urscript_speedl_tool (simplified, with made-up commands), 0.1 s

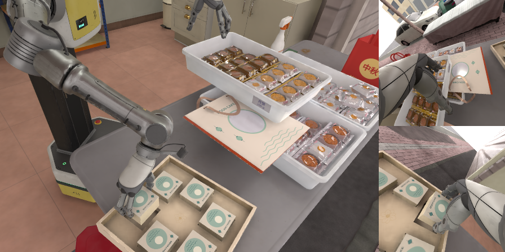R -100 661 403, 1 100 0, -58 0 -81, 73, tips 11 6 134, 26 94 135, 7 95 135, -11 47 60. L 80 344 867, 0 100 0, -97 0 25, 104, tips 9 10 133, 25 -112 135, 6 -113 135, -11 -113 131. Camera 754, 4 67 74, 100 -7 0

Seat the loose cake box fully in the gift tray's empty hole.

right: speedl(in_tool([-0.003, -0.010, 0.030, -0.20, 0.25, -0.08]), a=5)
right: rq_move(112)
right: set_thumb([0.000, 0.000, 0.000])
right: set_index([0.000, 0.000, 0.000])
right: set_middle([0.000, 0.000, 0.000])
right: set_ring([0.000, 0.000, 0.000])
left: speedl(in_tool([0.000, 0.000, 0.000, 0.00, 0.00, 0.00]), a=5)
left: rq_move(0)
left: set_thumb([0.000, 0.000, 0.000])
left: set_index([0.000, 0.000, 0.000])
left: set_middle([0.000, 0.000, 0.000])
left: set_ring([0.000, 0.000, 0.000])
